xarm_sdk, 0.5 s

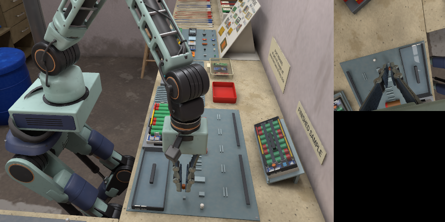R 436 -317 863, 0 -1 -100, -100 1 0, 9. Camera 439 -811 1421, -7 82 -57, 100 8 -1
arm.set_servo_cartesian([436.5, -316.8, 863.3, -179.8, -0.6, -90.7])
arm.set_gripper_position(53)

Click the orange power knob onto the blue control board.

arm.set_servo_cartesian([400.5, -238.5, 871.9, -179.9, -0.6, -90.7])
arm.set_gripper_position(0)
